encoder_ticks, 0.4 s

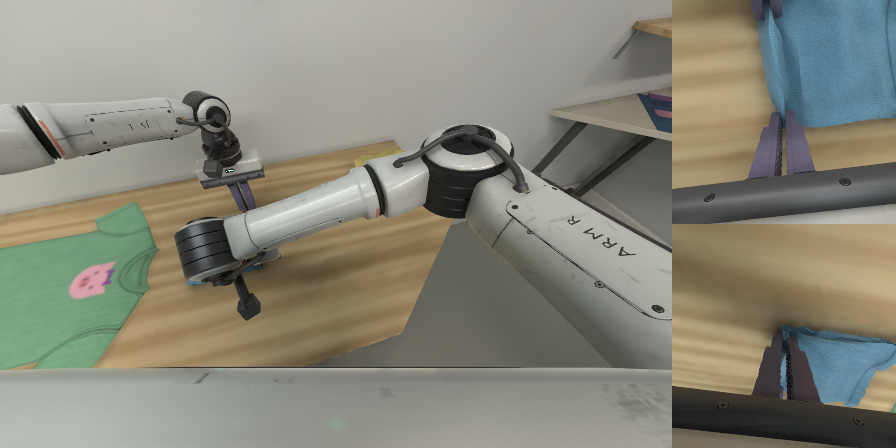R joints 84 -15 -103 90 -123 80 94, 382 182 804, 42 14 -90, -30 95 0, 7. L joints 91 36 -106 79 -80 79 -122, 509 222 802, -12 -3 -99, -31 95 0, 6. Torso joints 307. Base. Head 0 54. Camera 142 -1 1266, 59 0 -81, 0 -100 0
2998,1873,882,3077,647,2960,3123,7,3087,2463,845,2945,1141,2952,663,6,307,0,0,2048,2048,2663

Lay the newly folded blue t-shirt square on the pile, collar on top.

3036,1865,931,3084,689,2997,3108,6,3148,2482,834,2968,1176,2986,661,6,303,0,0,2048,2049,2663
